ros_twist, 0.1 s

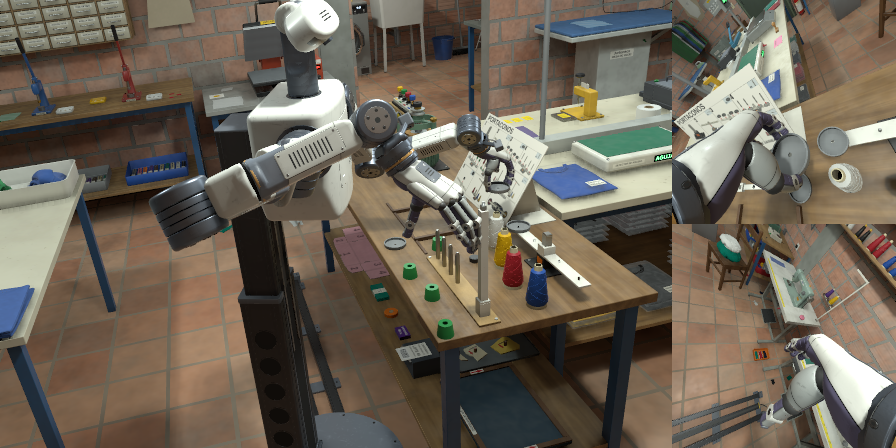R 359 -422 474, 0 0 -100, 96 -29 0, 96, tips 15 -12 123, 21 106 124, 4 106 125, -13 107 122, -28 104 102. L 512 462 188, 0 0 -100, -76 -65 0, 64, tips 15 -6 124, 24 -85 126, 6 -86 125, -10 -42 56, -22 -42 51. Base. Camera 388 -1376 976, -19 88 -44, 98 16 -10

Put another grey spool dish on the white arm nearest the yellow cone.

right_twist: {linear: {x: 0.000, y: 0.000, z: 0.000}, angular: {x: 0.00, y: 0.00, z: 0.00}}
right_gripper: {position: 0.096}
right_thumb: {thumb_x: 0.000, thumb_y: 0.000, thumb_z: 0.000}
right_index: {index_x: 0.000, index_y: 0.000, index_z: 0.000}
right_middle: {middle_x: 0.000, middle_y: 0.000, middle_z: 0.000}
right_ring: {ring_x: 0.000, ring_y: 0.000, ring_z: 0.000}
right_little: {little_x: 0.000, little_y: 0.000, little_z: 0.000}
left_twist: {linear: {x: 0.000, y: 0.000, z: 0.000}, angular: {x: 0.00, y: 0.00, z: 0.00}}
left_gripper: {position: 0.050}
left_thumb: {thumb_x: 0.000, thumb_y: 0.000, thumb_z: 0.000}
left_index: {index_x: 0.000, index_y: 0.000, index_z: 0.000}
left_middle: {middle_x: 0.000, middle_y: 0.000, middle_z: 0.000}
left_ring: {ring_x: 0.000, ring_y: 0.000, ring_z: 0.000}
left_little: {little_x: 0.000, little_y: 0.000, little_z: 0.000}
cmd_vel: {linear: {x: 0.065, y: -0.143}, angular: {z: -0.41}}
